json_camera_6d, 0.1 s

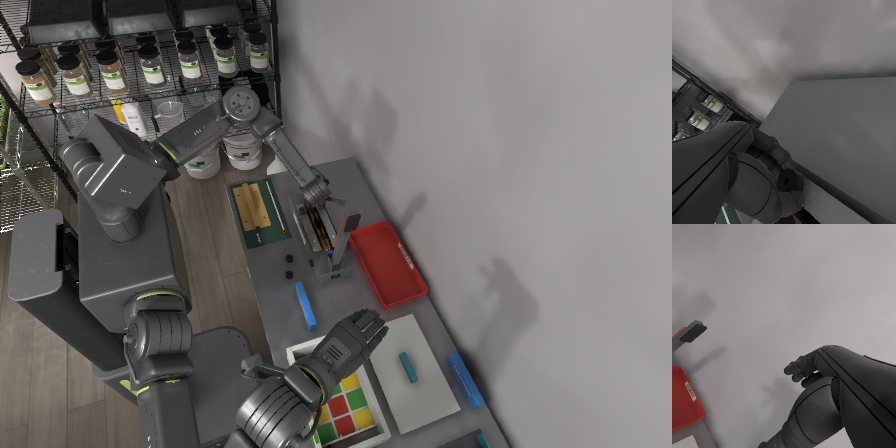R 23 184 658, 27 22 94, 60 -80 2, 81, tips 13 -10 103, 18 89 104, 3 90 105, -11 90 102, -24 88 86. L -48 -64 1334, -7 59 80, -8 80 -60, 17, tips 13 -24 104, 20 -53 105, 5 -54 105, -9 -36 47, -18 -35 43. Base. Camera 1978, 7 -59 -80
{"right": {"position": [0.023, 0.184, 0.658], "rotation": [-0.749, -0.562, 0.352, 0.605, -0.796, 0.016], "gripper": 0.081, "thumb": [0.013, -0.010, 0.103], "index": [0.018, 0.089, 0.104], "middle": [0.003, 0.090, 0.105], "ring": [-0.011, 0.090, 0.102], "little": [-0.024, 0.088, 0.086]}, "left": {"position": [-0.048, -0.064, 1.334], "rotation": [0.994, 0.108, 0.004, -0.085, 0.799, -0.595], "gripper": 0.017, "thumb": [0.013, -0.024, 0.104], "index": [0.020, -0.053, 0.105], "middle": [0.005, -0.054, 0.105], "ring": [-0.009, -0.036, 0.047], "little": [-0.018, -0.035, 0.043]}, "base": [0.000, 0.000, 0.000]}

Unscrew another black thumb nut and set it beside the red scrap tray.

{"right": {"position": [0.023, 0.184, 0.658], "rotation": [-0.749, -0.561, 0.353, 0.605, -0.796, 0.016], "gripper": 0.081, "thumb": [0.013, -0.010, 0.103], "index": [0.018, 0.089, 0.104], "middle": [0.003, 0.090, 0.105], "ring": [-0.011, 0.090, 0.102], "little": [-0.024, 0.088, 0.086]}, "left": {"position": [-0.019, -0.075, 1.331], "rotation": [0.905, 0.375, -0.200, -0.420, 0.714, -0.561], "gripper": 0.002, "thumb": [0.014, -0.038, 0.100], "index": [0.018, -0.046, 0.103], "middle": [0.005, -0.047, 0.102], "ring": [-0.009, -0.036, 0.046], "little": [-0.018, -0.035, 0.043]}, "base": [0.000, 0.000, 0.000]}
